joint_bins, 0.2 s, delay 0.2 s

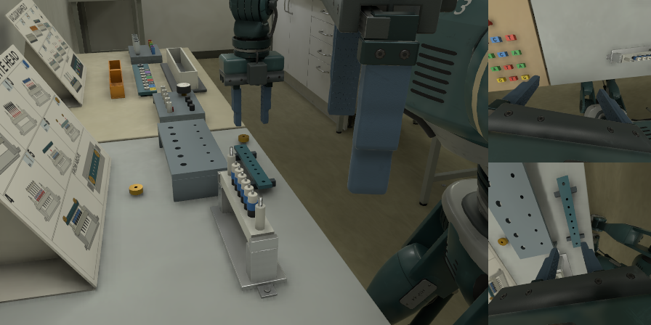R joints 119 46 -121 123 -77 72 -40, 371 -174 141, 0 1 -100, -94 -34 0, 43. L joints 19 119 11 121 131 -100 33, 273 351 342, 0 0 -100, 0 -100 0, 110. Torso joints 409. Base. Camera 325 633 458, 7 -89 -46, -100 -7 0

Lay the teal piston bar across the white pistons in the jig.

111 133 125 126 109 120 127 99 128 129 129 127 129 127 128 255 126 128 128 128
